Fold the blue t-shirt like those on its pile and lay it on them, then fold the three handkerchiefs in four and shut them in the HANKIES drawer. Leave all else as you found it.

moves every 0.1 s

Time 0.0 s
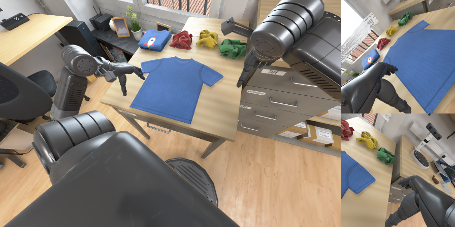C561 R559583331500600500562500579096t515488623i521606624m504606625r487607622l472604602e596555255 L445600343500600500438500421096t515512623i521394624m504394625r487393622l472396602e386594276 E539554

R500499499 L500499499
R500495499e496503501 L500495499
R500486498501500500500e491506501 L500487498e502494501
R499477498e486504499 L500479498501500500500e502488501
R500473498e483499499 L500474498e501482502
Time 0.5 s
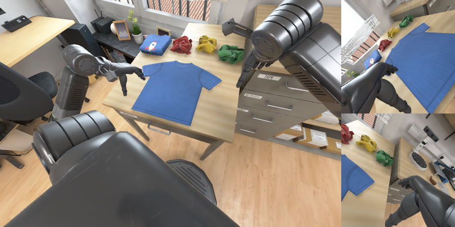C560 R561582333500600501562499578096t515488623i521606624m504606625r487607622l472604602e595563257 L448600345500600501438501422096t515512623i521394624m504394625r487393622l472396602e389597280 E539554

R500472498500500499500e481496500 L500471499e500478505
R501476499e483495499 L500474499e500479504
R500480500500500500500e483495499 L501478500e500480502
R501485500e483498498 L501483500e501482499
R501491500e482503498 L501489500e502487496
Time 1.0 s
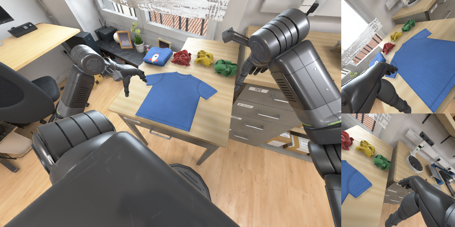C558 R565584338500600501562499578096t515488623i521606624m504606625r487607622l472604602e591573261 L452602351500600500438500422096t515512623i521394624m504394625r487393622l472396602e394600287 E539554

R502498499e487507499 L501496499
R501501499499500500500 L501500499
L501500499499500500500
hold
hold
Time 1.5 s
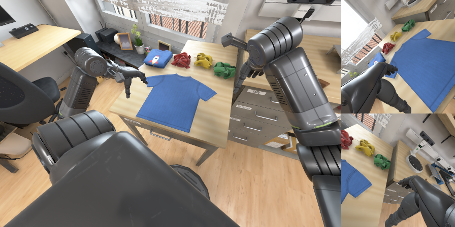C558 R566586339500600499562500578096t515488623i521606624m504606625r487607622l472604602e588577261 L453603352500600500438500422096t515512623i521394624m504394625r487393622l472396602e394600287 E539554

B500503502
B499511510
B497522520
B495534531
B493544539
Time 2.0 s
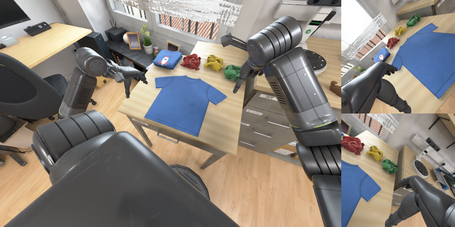C557 R566586339500600500562500578096t515488623i521606624m504606625r487607622l472604602e589577260 L452603352500600500438500422096t515512623i521394624m504394625r487393622l472396602e396600288 E539554

B492551545
B492554548
R500499498 B492554549
B492551546
B492547542
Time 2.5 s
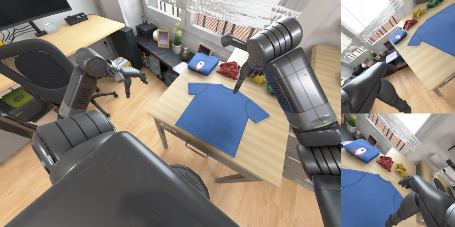C558 R566586339501600499562500578096t515488623i521606624m504606625r487607622l472604602e591577258 L453604351500600499438500422096t515512623i521394624m504394625r487393622l472396602e398600287 E539554

B494539535
B496529526
B498516515
R505500498501500501500
hold
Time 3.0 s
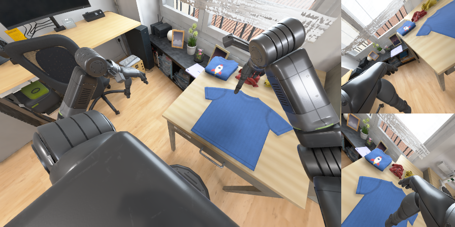C558 R567586338500600500562500578096t515488623i521606624m504606625r487607622l472604602e589577260 L454603351500600500438500422096t515512623i521394624m504394625r487393622l472396602e395600287 E539554

R502499499
hold
hold
hold
hold
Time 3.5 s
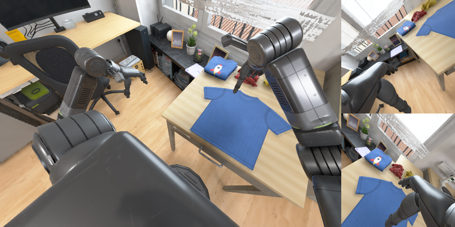C558 R566586339500600500562500578096t515488623i521606624m504606625r487607622l472604602e588577261 L453603352500600500438500422096t515512623i521394624m504394625r487393622l472396602e395600287 E539554

hold
hold
hold
E499500
E486498
E459494
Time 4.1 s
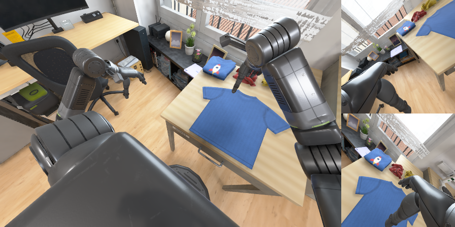C557 R563586341500600500560500580096t515488623i521606624m504606625r487607622l472604602e587577263 L450603350500600500440500420096t515512623i521394624m504394625r487393622l472396602e393600285 E537554

E425490
E396486
E383484
E391485
E416488
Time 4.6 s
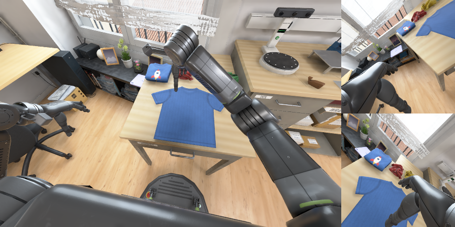C554 R500587357500600500512500599096t515488623i521606624m504606625r487607622l472604602e559578302 L397604308500600500488500401096t515512623i521394624m504394625r487393622l472396602e381601223 E507550

hold
hold
hold
hold
hold
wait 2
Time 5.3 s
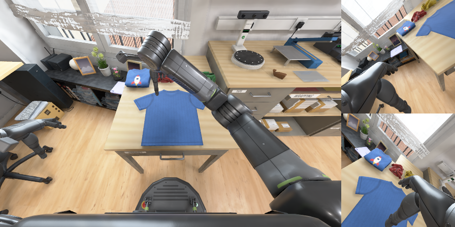C553 R485587356500600500500500600096t515488623i521606624m504606625r487607622l472604602e550578309 L388605295500600500500500400096t515512623i521394624m504394625r487393622l472396602e383601209 E500549

R499502494500496500500t500502500i500499500r500498500l500499501e505498501 L506499508500504500500t500498500i500501500r500502500l500501501
R496506489500492500500t500508502i500496501m500498500r500495500l500497502e511497502 L512499518500508500500t500492502i500504501m500502500r500505500l500503502
R494510483500488500500t500504501i500496501m500495500e515498501 L517499528500511500500t500496501i500504501m500505500
R493512480500485500500t500512502i500493502m500497500r500494500l500495503e516499500 L521499535500514500500t500488502i500507502m500503500r500506500l500505503
R492513478500484500500t500502500i500496500r500498500l500499500e516499500 L523499537501516500500t500498500i500504500r500502500l500501500
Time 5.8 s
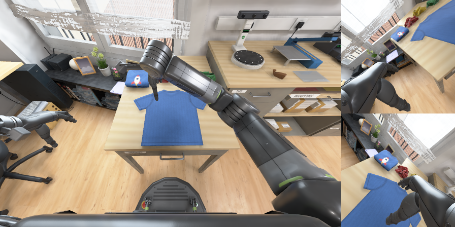C553 R482591350500600501484499599092t515494625i521601625m504603625r488601622l472601604e556578309 L395605306500600499484499401092t515506625i521399625m504397625r488399622l472399604e376595218 E500549

R492514478499484501500t500504500i500495500m500495500r500495500l500496502e515499500 L524499537501517500500t500496500i500505500m500505500r500505500l500504502
R492513478499484501500t500501499r500495500e512503499 L524500535501516500500t500499499r500505500
R493513479500483500500t500503500i500496500m500493500 L523500534501516500500t500497500i500504500m500507500r500505500
R494513480500484500500t500504500i500495500m500495500r500495500 L522500532501515500500t500496500i500504500m500505500r500505500
R494511481500485500500t500504500m500495500r500495500l501497501 L520499530501514500500t500496500i500504500m500505500r500505500l501503501e496484533
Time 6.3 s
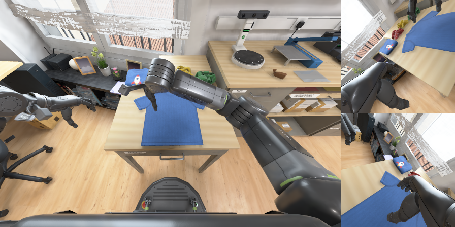C553 R478599338500600501456500590080t515500625i521594626m504596625r488595622l472597606e562580308 L406606324499600499457499410079t515500625i521406626m504404625r488405622l472403606e367578235 E500549

R494511482500485501500t500504500i500496500m500495500r500495500 L520500529501514499500t500496500i500504500m500505500r500505500
R494512482499484501500t500504500i500496500m500494500r500495500l500497501 L522501530502516499500t500496500i500504500m500505500r500505500l500503501
R494514481499484500500t500504500i500496500m500495500r500495500l500494502 L523501530501516499500t500496500i500504500m500505500r500505500l500506502
R494513481500484500500t500504500i500496500m500495500r500495500l500492502 L523501529501516500500t500496500i500504500m500505500r500505500l500508502
R495513481500484500500t500504500i500496500m500495500r500495500l500493502 L523501528502516500500t500496500i500504500m500505500r500505500l500507502
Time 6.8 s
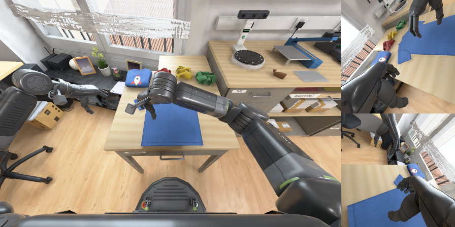C553 R474606329500600500432500573067t515506625i521587625m504588625r488586622l472590609e565585305 L417607340500600499433499425067t515494625i521412625m504412625r488413622l472410609e374585256 E500549

R496512483500484500500t500504500i500495500m500495500r500496500l500495501 L522502526503516501500t500496500i500504500m500505500r500504500l500505501
R495513483500483500500t500504500i500495500m500495500r500497500l500497500 L522504525503517501500i500505500m500505500r500503500l500503500
R495513483500484501500t500504500i500496500m500496500r500497500l500497500 L521506524503516501500t500497500i500505500m500505500r500503500l500503500
R495512483500484501500t500504500i500497500m500497500 L521508524503516501500t500496500
R496512484500484500500t500509499i500495499m500497499r500497500l500498500 L521510523504516502500t500493500i500503500r500503500l500502500
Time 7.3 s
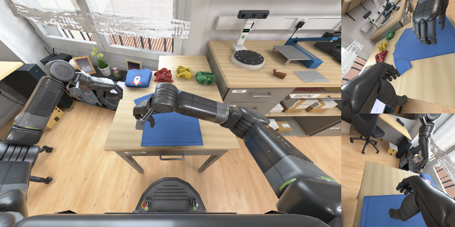C553 R471613320500600500413500550054t515512625i521581625m504581625r488581622l472583609e567589303 L428610354499600504414501449055t515489625i521419625m504419625r488419622l472417609e385590274 E500549

R496513484500484500500t500499500i500499500m500499500r500499500l500500499 L521512523504516501500t500501500i500501500r500501500l501500500
R497513484500484500500t500501500i500499500r500498500l500497500 L521513522503516501500t500497500i500503500m500503500r500503500l500503500
R497512485500484501500t500507499i500496500m500497500r500498500 L521514521503516501500t500495500i500504500m500502500
R497512486500483500500t500503500i500497500m500497500r500497500l500497500 L521515520504516502500t499500500i500501500m500501500r500501500l500501500
R497512486499484500500t500505500i500497500m500498500l500498500 L520516520504516502500t499500500i500501500r500502500l500502500
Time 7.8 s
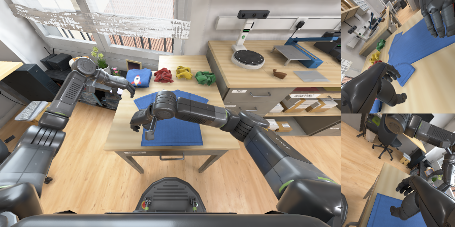C553 R469620312500600500402500522043t515519624i521576625m504578625r488578622l472580609e568591302 L438618366499600509403501476046t515483625i521423626m504422625r488422622l472420609e398590287 E500549

R496511486500484500500t500499500r500499500l500499500 L520516519503516501500t500492498i500505499m500504499r500502500l500503500
R498511488500486501500t500501500r500498500l500499500 L518515516503514501500t500497500i500502500m500503500l500502500
R499508491500489501500t500505500i500497500m500498500l500499500 L514511511503511501500t501493499i500504500l500501500
R500504495500494500500t500510499i500495500m500497500 L508506506502507501500t500502501i500499501r500501500
R500500497500497500500t500498500i500501500m500498500 Li500499500
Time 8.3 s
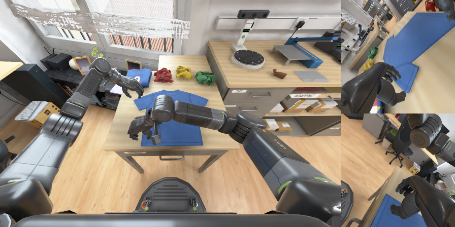C553 R467625307500600500400500500037t515523624i521573625m504576625r488576622l472578609e567593301 L446625374500599514400500499039t515479624i521426626m504424625r488424622l472422609e409588296 E500549

R500499498i500502500
hold
hold
Rt500499500
hold
R502498499 L502497498
